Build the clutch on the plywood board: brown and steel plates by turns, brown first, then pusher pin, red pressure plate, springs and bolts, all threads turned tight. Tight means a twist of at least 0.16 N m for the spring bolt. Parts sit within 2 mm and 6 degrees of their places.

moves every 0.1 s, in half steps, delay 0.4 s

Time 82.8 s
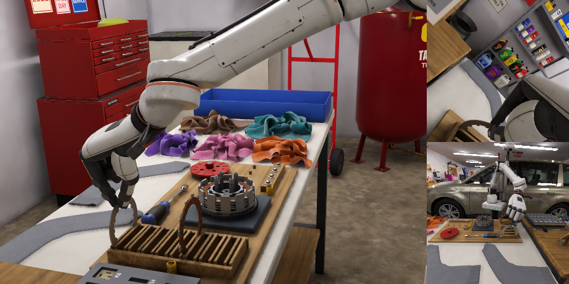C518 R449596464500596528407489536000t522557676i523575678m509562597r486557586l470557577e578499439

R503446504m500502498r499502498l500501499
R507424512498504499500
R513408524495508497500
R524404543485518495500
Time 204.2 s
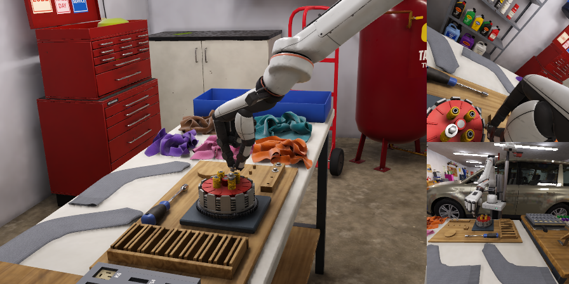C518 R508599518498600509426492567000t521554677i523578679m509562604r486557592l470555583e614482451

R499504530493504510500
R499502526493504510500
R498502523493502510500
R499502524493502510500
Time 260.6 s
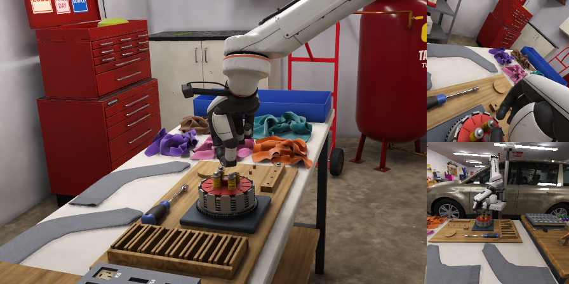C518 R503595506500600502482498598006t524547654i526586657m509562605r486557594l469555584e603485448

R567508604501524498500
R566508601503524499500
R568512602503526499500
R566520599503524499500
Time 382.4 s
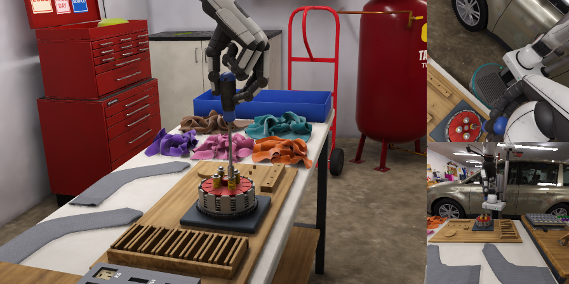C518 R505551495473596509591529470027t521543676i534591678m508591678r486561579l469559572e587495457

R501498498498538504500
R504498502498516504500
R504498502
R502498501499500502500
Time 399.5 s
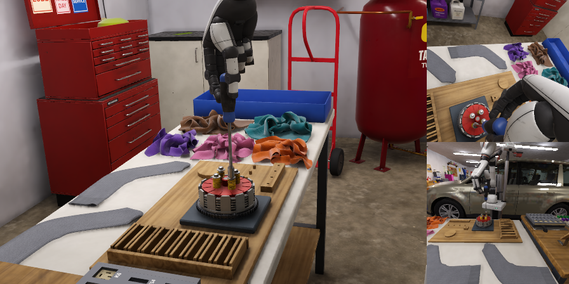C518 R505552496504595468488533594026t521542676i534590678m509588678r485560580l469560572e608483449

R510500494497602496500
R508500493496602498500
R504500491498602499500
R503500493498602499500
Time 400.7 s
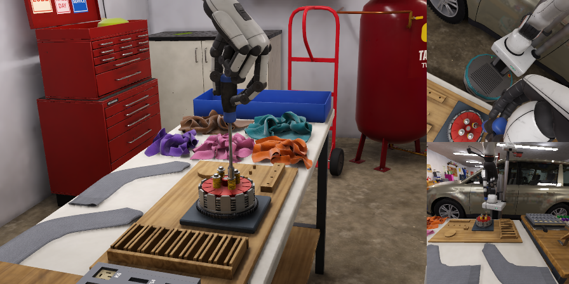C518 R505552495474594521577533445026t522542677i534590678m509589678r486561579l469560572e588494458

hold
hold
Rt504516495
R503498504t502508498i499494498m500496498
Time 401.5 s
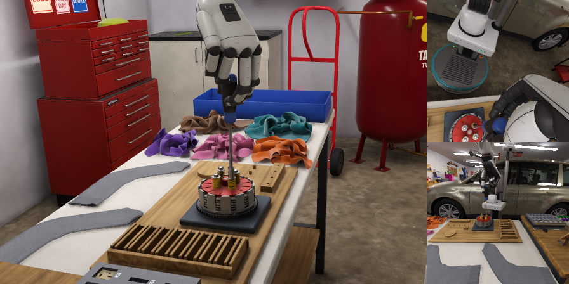C518 R505552494484594528549533419026t522542676i534590678m509588678r486561579l469560572e589494459

R506500505500420500500t500497500i500503500m500504500
R506498505501412498500t500496500i500503500m500504500
R504498506501402498500
R503498508503398499500t500499500i499501500m500502500r500500504l501498505
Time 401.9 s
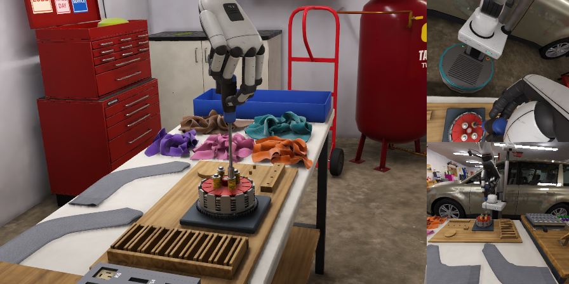C518 R505552495478594525561533428030t521540677i535592678m509590678r486561579l469560572e589494459

R503498508503400499500t500501500m500501500r500498505l500498504
R501498507503396499500r500497509l501497508
R499498506501396498500i500499500r500499504l500499505
R499496506502396501500r500500503l500500504
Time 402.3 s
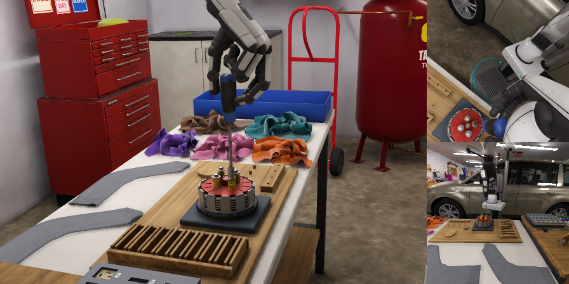C518 R505552495467594505593533483037t522536677i535595678m509594678r486561579l469560572e591492456

R497496505502396501500r500500503l501500502
R496496503502398501500l501500502
R495496502501400503500r500500503l501500502
R495496502501398503500r500500503l500500502
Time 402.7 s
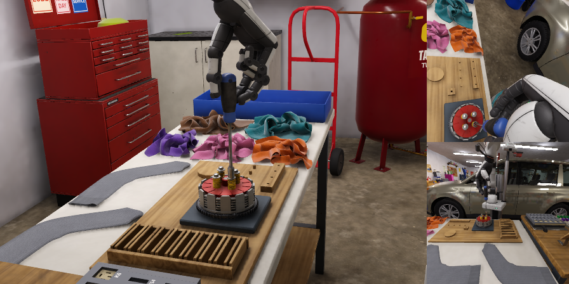C518 R505552495476594478572533561037t522537677i534595678m509595678r486558588l469556580e599487452

R496496500503398504500
R495496497502400505500r500499502l501499501
R497496496500404504500l501499501
R497496496500408504500
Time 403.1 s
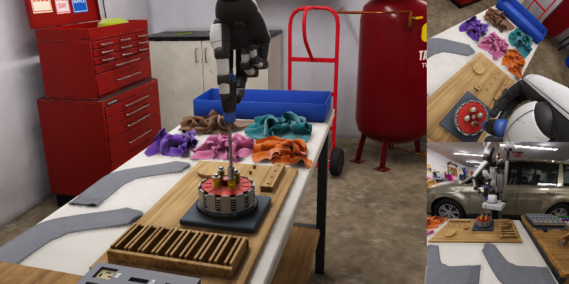C518 R505552495499594466509534594037t522537677i534595678m509595678r486558591l469557583e606484450

R497496496500412504500
R498496495498414504500
R501498494498414504500
R501498494498416504500
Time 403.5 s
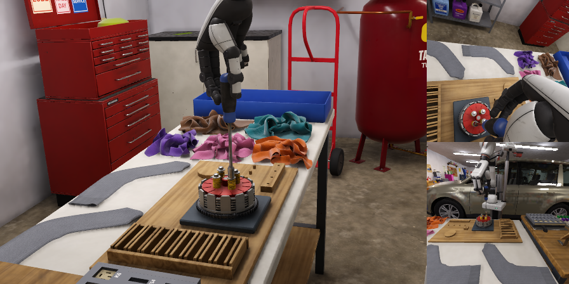C518 R505552495523594474442534574037t522537677i534595678m509595678r486557594l470555585e609483450

R501496494499416502500
R503498495497416501500
R505498494497416501500
R505498494497416501500
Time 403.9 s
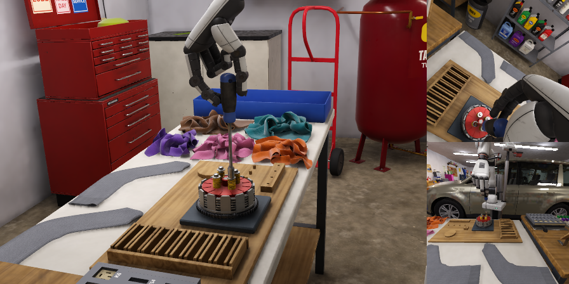C518 R504552495533594494408534522037t522537677i534595678m509595678r486557594l470555585e608484453

R505498494497414501500
R507500495498416499500
R509498495499416497500
R509498495499414497500
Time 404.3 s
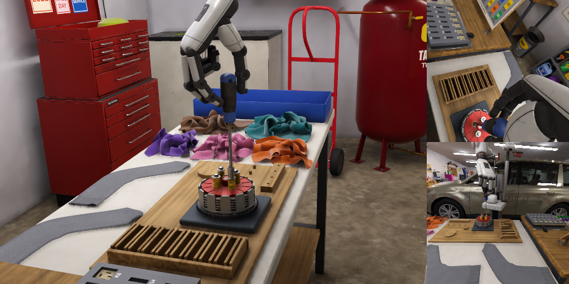C518 R504552495530594515414534462037t522537677i534595678m509595678r486557594l470555585e603486456

R508498497497416496500
R508498497497420496500
R507500499499432497500
R507500499499446497500
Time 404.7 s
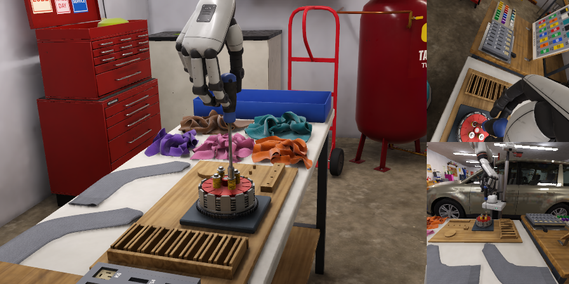C518 R505552495515594531455534417037t522537677i534595678m509595678r486557594l470555585e597489458

R504498500499468497500
hold
hold
hold
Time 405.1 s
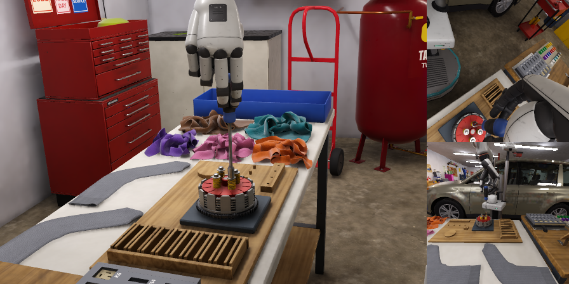C518 R505552495497594534502534406037t522537677i534595678m509595678r486557594l470555585e593491459

Rt500503500i500497500m500498500
Rt500506500i500494500m500495500
Ri500494500
Rt500505500i500494500m500495500
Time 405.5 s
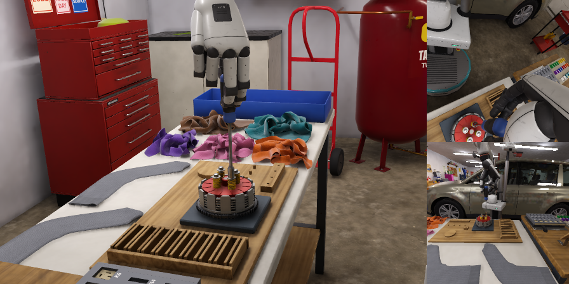C518 R505552495494594533516534407037t522537677i534595678m509595678r486557594l470555585e591493460

Rt500503499i499497499m500499499
Rt500510497i499495498m500496498r500500498l500500498
Rt501517495i498492497m499494497r500500496l501500496
R504498500t502519495i499490497m499492497r500500496
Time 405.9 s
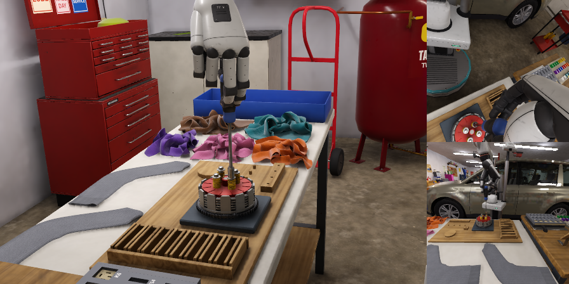C518 R505552495494594533516534407029t522541677i534590679m509592678r486557594l470555585e591493460

Rm499491497r500500496l501501496
Rr500500496l501501496
R503498499500502500500i498490497m500492497r500501496
R501498498500520500500r500501496l500501497
R498498499500540500500r500501496l500501497
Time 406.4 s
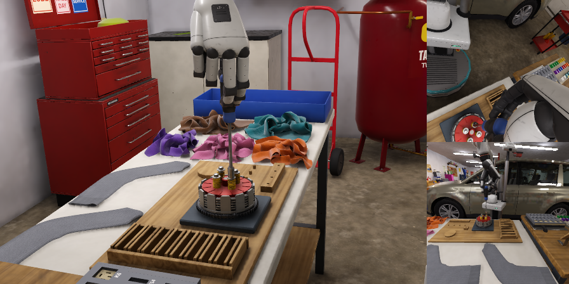C518 R505552494494594533516533407025t521544676i534589678m508591677r486557590l470556581e591493460

R497498501502560501500
R496498503502576501500r499501497l500501497
R496498503501582503500
R497498505501586503500r499502498l500501498
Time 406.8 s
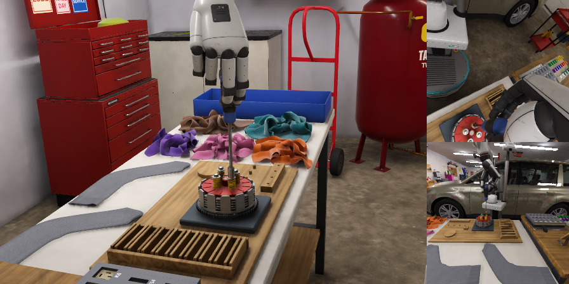C518 R505552494498594533506533406025t521544676i534589678m509590677r486558584l470557576e592492460

R498498504501586503500
R499498506501584503500
R499498506503584504500r500502499l500501500
R501498507503586504500
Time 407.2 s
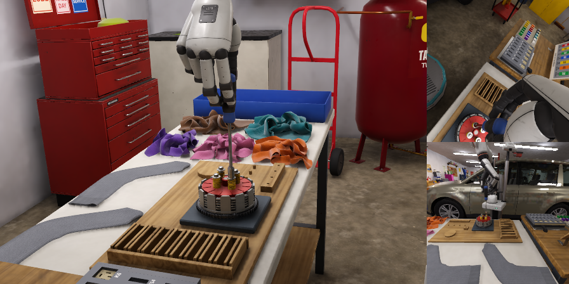C518 R504552494518594529454534418025t521543676i534589678m509590677r486558581l469558573e596489459

R502498505503586504500
R503498508504586502500
R503498508502586501500
R504498506502584501500
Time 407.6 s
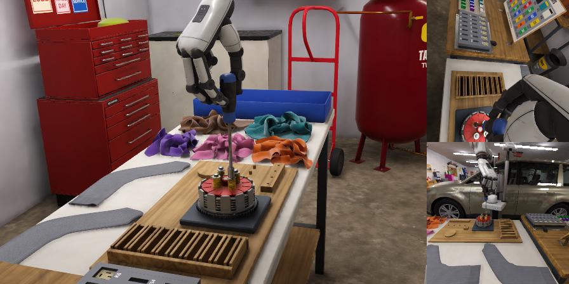C518 R504552495532594513414534463025t521543676i534589678m509590677r486561580l469559572e603486456

R506498505503586499500
R508498506503586499500
R508498506503586499500
R510498503503590499500
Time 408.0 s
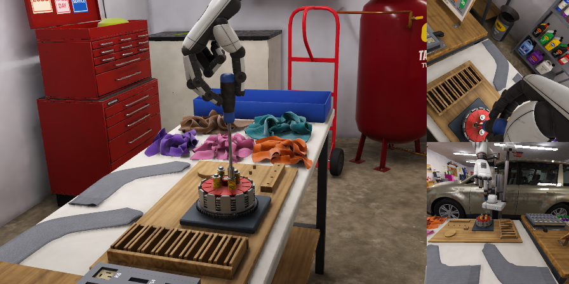C518 R504552495533594491409534523025t521543676i534589678m509590677r486561580l469560572e608483452

R510498503503592499500
R510498503501598498500
R511498501499602497500
R510498498500604496500
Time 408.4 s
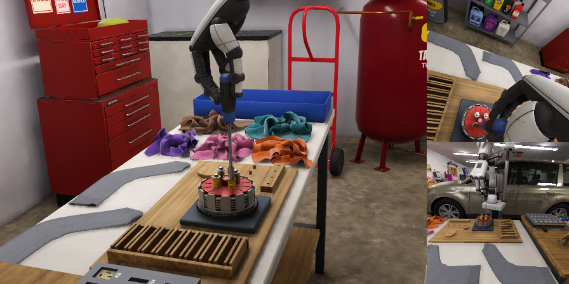C518 R504552496522594475437534570025t521543676i534589678m509590677r486561580l469560572e610483450

R511498496500602496500
R509498495499602497500
R509498495499602497500
R510498494497602496500
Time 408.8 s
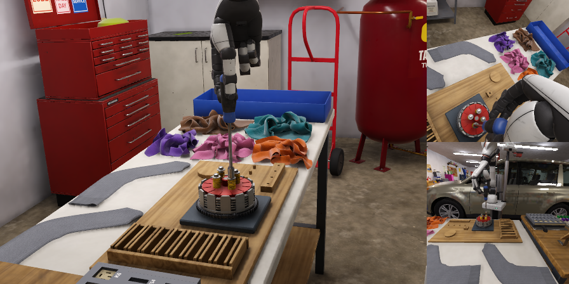C518 R505552496495594467510533594025t521543676i534589678m509590677r486561580l469560572e606484450

R508498493496604498500
R506498492498602499500
R504500491498604499500
R503500490498602499500
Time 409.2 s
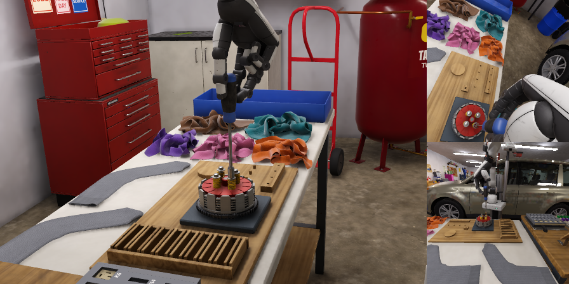C518 R505552496474594480574533559025t521544676i534589678m509590677r486561580l469560572e598487452

R500498491497600501500
R499498493497596501500
R500498496497588501500
R500498496498572504500
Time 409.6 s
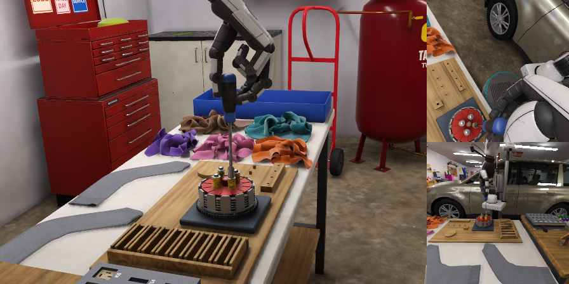C518 R506552495467594505594533490025t521543676i534589678m509590677r486561580l469560572e591492455

R499498497498558504500
R501498498499534502500
R502498501499512502500
hold
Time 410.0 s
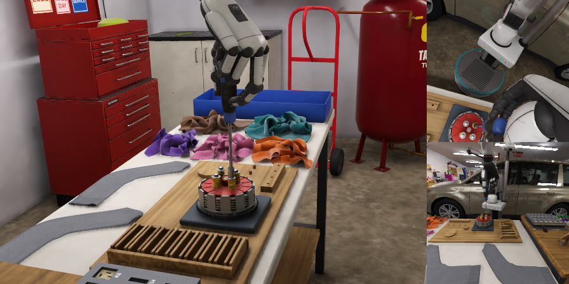C518 R505552495477594523570533436025t521543676i534589678m509590677r486561580l469560572e588494458

hold
Rt501511497i499494498m500495498
R502498501499496502500t500502500i500499500m500499500
R504498502499478502500t500499500i500501500m500501500
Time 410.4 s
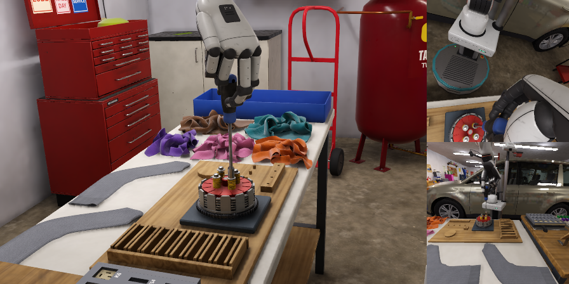C518 R505552494484594529549533419025t521543676i534589678m509590677r486561580l469560572e589494459

R505498504500454500500t500499500i500502500m500502500
R507498503500432500500t500499500i500502500m500502500
R506500505502420501500t500498500i500502500m500503500
R506498505503410499500t500497500i500503500
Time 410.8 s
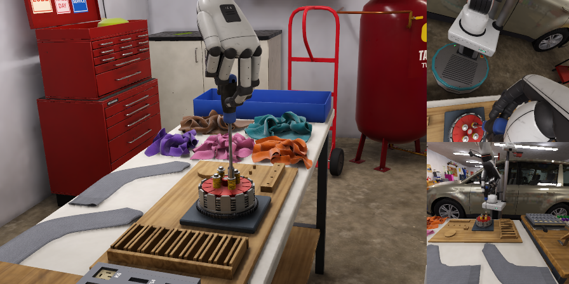C518 R505552494483594528550533420026t521543677i534589678m509591677r486561580l469560572e589494459

R505498507501404498500m500501500
R504498506501396498500i500502500r500499502l500499502
R503498508503394499500r500500505l501497507
R501496507503392499500r500498505l501498505
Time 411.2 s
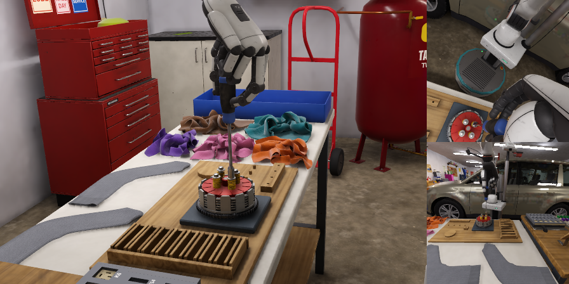C518 R505552495471594517581534451031t521541677i534592678m509593678r486561580l469560572e590493457

R498498508501390498500m500501500r500495506l501498507
R497498505502392501500r500497506l501499506
R496496505502392501500r500498505l501498504
R496494503502392501500r500500503l501500502
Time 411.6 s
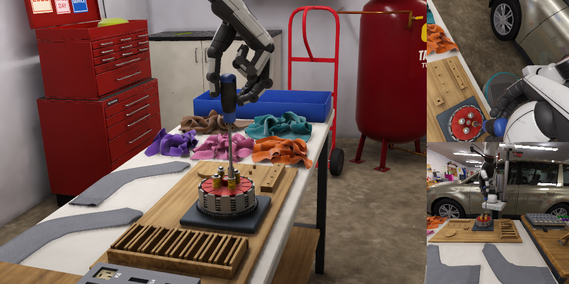C518 R505552495469594488589533531035t521538677i534595678m509595677r486560584l469557577e596489453

R495496502501392503500r500500503l501500501
R494496499500396504500
R495496497502400505500r500501502l500500501
R496496498502402505500
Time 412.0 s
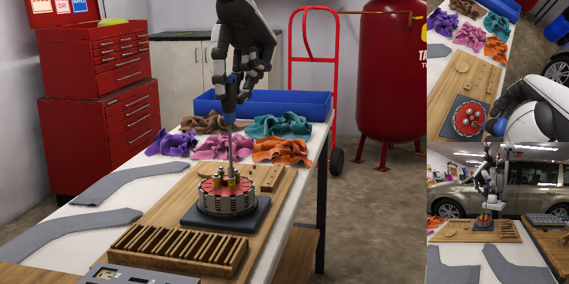C518 R505552495489594468537533587036t521538677i534595678m509595678r486556591l470555583e603485450

R497496496500406504500
R497496496500410504500
R498496495500412504500
R499498493500416504500
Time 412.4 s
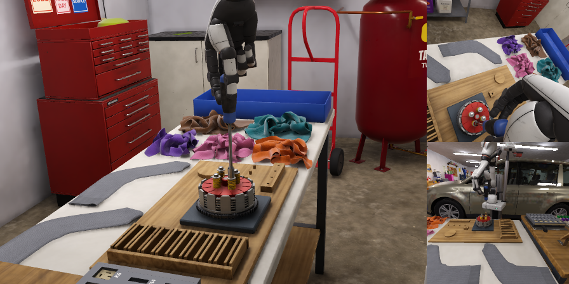C518 R505552495512594468473534590036t521538677i534595678m509595678r486557593l470556584e608483450

R501498494498418504500
R503496495499416502500
R503496495499418502500
R503498493497418501500
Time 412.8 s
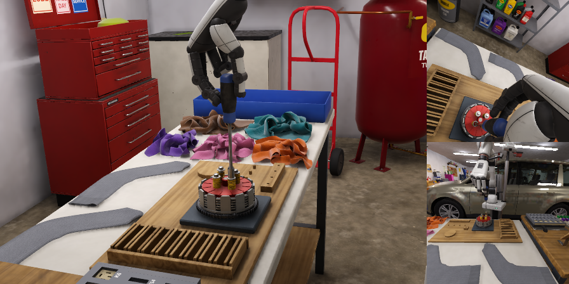C518 R504552495531594486417534544036t521538677i534595678m509595678r486557594l470556585e609483451

R503498493497418501500
R504498495497418501500
R506498496498430499500
R506498496498444499500
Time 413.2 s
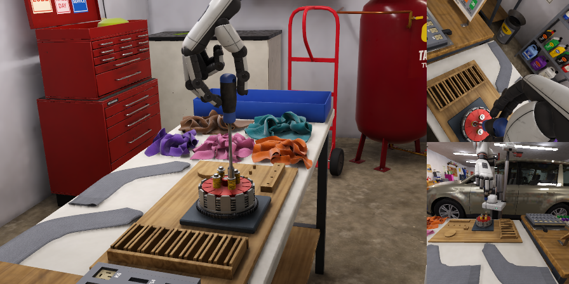C518 R504552495534594504406534493036t521538677i534595678m509595678r486557594l470556585e606484454

R504498497498468499500
hold
hold
hold
